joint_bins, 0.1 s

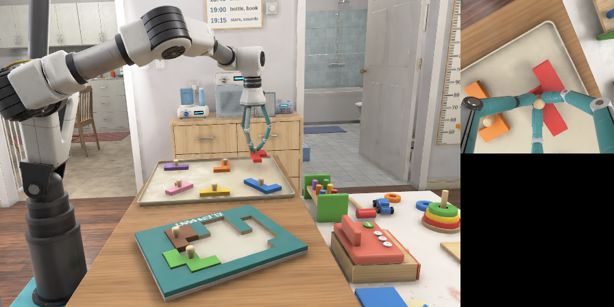R joints 123 7 -111 79 114 -77 125, 682 64 72, 0 1 -100, 51 -86 0, 10, tips 0 -9 199, 11 7 199, -11 6 199. Torso joints 197. Base. Camera 545 -1063 366, 5 96 -27, 100 -6 -4

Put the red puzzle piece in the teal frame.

131 138 128 138 127 126 113 0 128 128 128 128 128 128 128 128 128 129 128 128 128
